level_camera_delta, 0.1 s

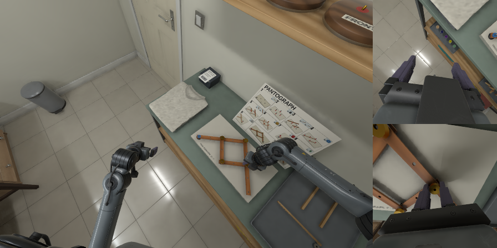R 344 805 135, 0 100 0, 82 0 -57, 26. L -207 703 201, 9 88 46, 98 2 -22, 94. Base. Camera 861, 0 90 43, 100 0 0

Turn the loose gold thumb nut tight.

R500500500500554500474 L500500500 B500500500
